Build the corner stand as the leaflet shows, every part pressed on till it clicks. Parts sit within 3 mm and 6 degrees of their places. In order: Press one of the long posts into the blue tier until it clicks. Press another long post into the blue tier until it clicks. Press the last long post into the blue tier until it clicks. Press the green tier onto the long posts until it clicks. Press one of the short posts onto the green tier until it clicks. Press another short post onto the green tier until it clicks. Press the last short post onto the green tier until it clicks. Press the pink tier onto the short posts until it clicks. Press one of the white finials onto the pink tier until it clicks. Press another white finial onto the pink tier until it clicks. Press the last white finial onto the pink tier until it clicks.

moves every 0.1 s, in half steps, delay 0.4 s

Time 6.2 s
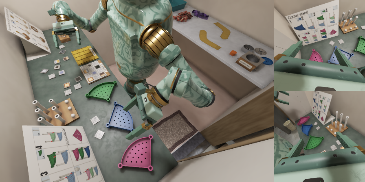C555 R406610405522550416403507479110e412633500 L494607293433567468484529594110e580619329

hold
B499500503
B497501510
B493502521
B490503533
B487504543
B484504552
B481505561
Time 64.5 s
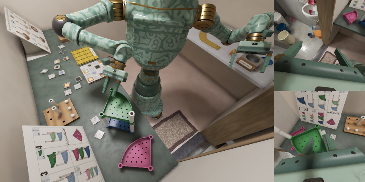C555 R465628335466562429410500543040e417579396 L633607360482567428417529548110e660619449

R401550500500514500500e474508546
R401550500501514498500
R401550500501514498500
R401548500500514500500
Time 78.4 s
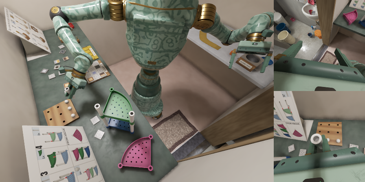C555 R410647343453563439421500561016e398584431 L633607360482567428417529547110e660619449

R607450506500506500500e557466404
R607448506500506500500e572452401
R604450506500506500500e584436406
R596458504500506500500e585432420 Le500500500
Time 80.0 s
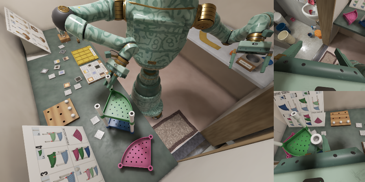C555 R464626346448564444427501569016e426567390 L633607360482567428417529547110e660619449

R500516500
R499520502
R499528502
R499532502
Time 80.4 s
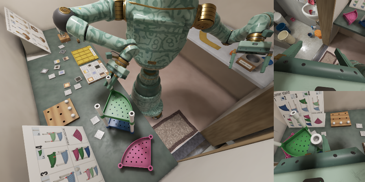C555 R464627346446562443427500569016e427568389 L633607360482567428417529547110e660619449

R497530500
R496528499
R496526499
hold
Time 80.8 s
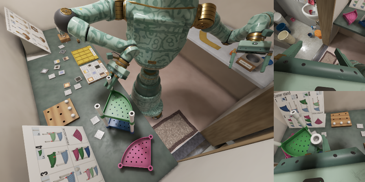C555 R465628346446560441427501569016e428569388 L634607360482567428417529547110e659619449

hold
R498510499504500498500
R498496499
R498488499
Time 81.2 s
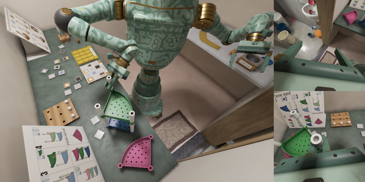C555 R465628346446560441427501568016e428568388 L634607360482567428417529547110e659619449

R497484500
R499484504
R499484502
hold
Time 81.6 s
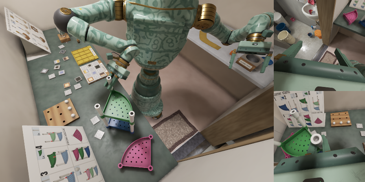C555 R465627346446561442427500568016e428568388 L633607359482567428417529547110e660620449

hold
hold
hold
R502502501
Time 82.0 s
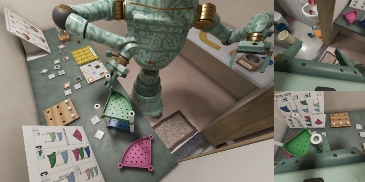C555 R464624346446562442427500568016e427566389 L633607360482567428417529547110e660619449

R500512503
R500518503
R499520502
R500520500
R502522501
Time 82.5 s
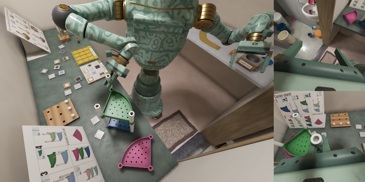C555 R464624346446562442427500568016e427565389 L633607360482567428417529547110e660619449

R502522501
R500524500
R499522502
R499526502
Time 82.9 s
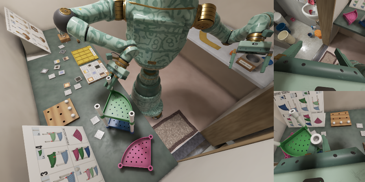C555 R464629346446561442427500569016e428568388 L633607360482567428417529547110e660619449

hold
R496522499
hold
hold
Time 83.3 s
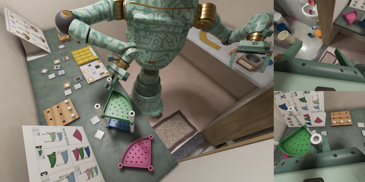C555 R465631347446560441427501568016e428570387 L634607360482567428417529547110e659619449

hold
R496508499
R496496499
R496492499
R497492500500500500524
hold
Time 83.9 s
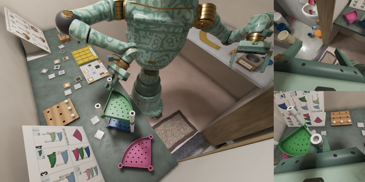C555 R465631347446561442427500568016e429570387 L634607360482567428417529547110e659619449

hold
hold
R502496501
R505476507
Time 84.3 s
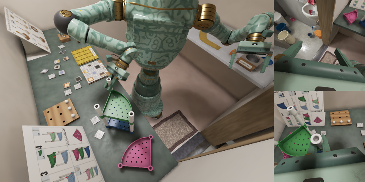C555 R464630346446562443427500568018e428569388 L633607359482567428417529547110e660619449

R509450511
R512424510
R510414501
R493434465500498500500
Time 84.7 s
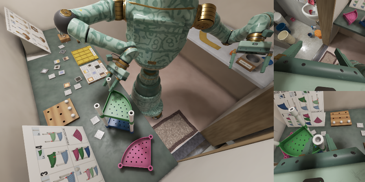C555 R464630346446561442427500568040e428569388 L633607360482567428417529547110e660619449

R476462428501496498500e466530516
R481478417503490497500e471550507
R495482428504486498500
R503488459501490498500
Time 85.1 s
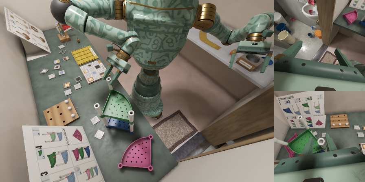C555 R467616348446561442427500568040e429558390 L633607360482567428417529547110e660619449

R504496485
hold
hold
hold
